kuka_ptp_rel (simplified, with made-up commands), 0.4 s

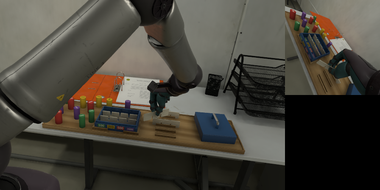R joints 61 51 20 80 -142 -42 78, 536 -338 111, 11 0 -99, 90 42 10, 0, tips 15 38 124, 24 52 125, 7 53 125, -10 41 57, -21 40 52. Torso joints 625. Base. Camera -205 -222 538, 90 -7 -44, -4 -100 8

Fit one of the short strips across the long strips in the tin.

PTP_REL {A1 -5.95, A2 2.12, A3 -3.74, A4 -5.29, A5 -0.46, A6 -10.65, A7 -8.69}
SET_ring({ring_x -0.9, ring_y 2.5, ring_z -1.2})
SET_little({little_x -0.4, little_y 1.0, little_z -1.0})
